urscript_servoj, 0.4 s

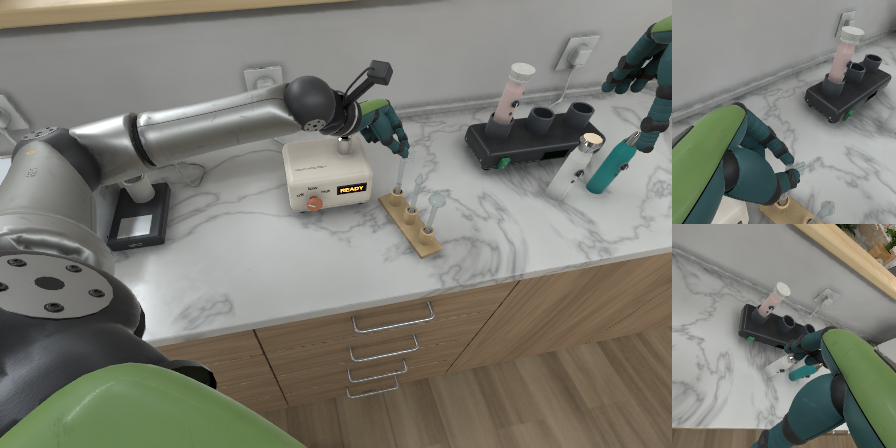R joints 84 16 -56 85 60 -91 31, 615 0 1195, 0 0 -100, 89 46 0, 96, tips 15 -12 123, 21 106 124, 4 106 125, -13 107 122, -28 104 102. L joints 41 65 -45 112 47 -48 87, 589 266 1020, 29 -60 -75, -90 -44 0, 0, tips 16 -36 124, 17 -56 125, 6 -45 63, -10 -43 56, -22 -41 51. Camera 109 46 1445, 49 38 -78, 62 -79 0
servoj([1.4736, 0.2855, -0.9720, 1.4850, 1.0390, -1.5834, 0.5326]) # right
rq_move(0) # right
set_thumb([0.015, -0.012, 0.123]) # right
set_index([0.021, 0.106, 0.124]) # right
set_middle([0.004, 0.106, 0.125]) # right
set_ring([-0.013, 0.107, 0.122]) # right
set_little([-0.028, 0.104, 0.102]) # right
servoj([0.7136, 1.1402, -0.7846, 1.9631, 0.8284, -0.8332, 1.5265]) # left
rq_move(255) # left
set_thumb([0.016, -0.036, 0.124]) # left
set_index([0.017, -0.056, 0.125]) # left
set_middle([0.006, -0.045, 0.063]) # left
set_ring([-0.010, -0.043, 0.056]) # left
set_little([-0.022, -0.041, 0.051]) # left

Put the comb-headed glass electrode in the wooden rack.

servoj([0.7043, 1.1399, -0.7982, 1.9548, 0.8122, -0.8118, 1.5342]) # left
rq_move(254) # left
set_thumb([0.017, -0.045, 0.122]) # left
set_index([0.018, -0.047, 0.123]) # left
set_ring([-0.011, -0.044, 0.055]) # left
set_little([-0.021, -0.041, 0.051]) # left
